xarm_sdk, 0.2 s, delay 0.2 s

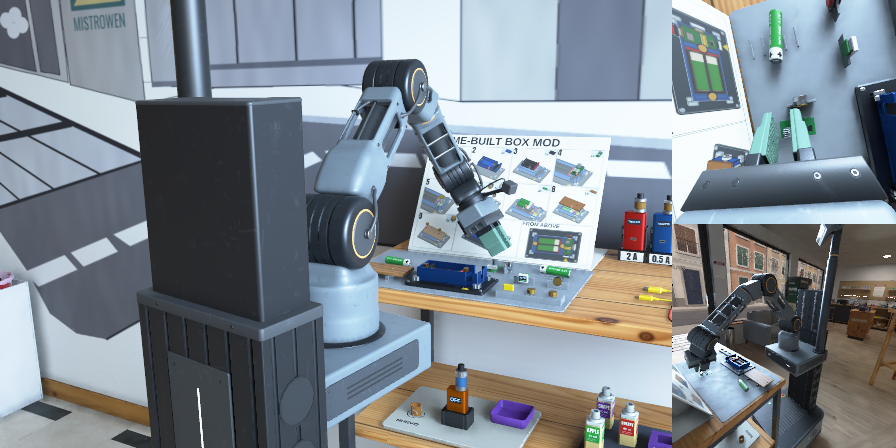R 575 -20 900, 6 -57 -82, -99 -11 0, 18. Base. Camera -756 -711 1281, 74 64 -21, 65 -76 -3
arm.set_servo_cartesian([575.2, -19.5, 899.6, 180.0, -34.8, -83.7])
arm.set_gripper_position(162)
base.move(0.0, 0.0, 0.0)

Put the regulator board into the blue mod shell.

arm.set_servo_cartesian([575.0, -18.2, 888.8, 180.0, -34.8, -83.2])
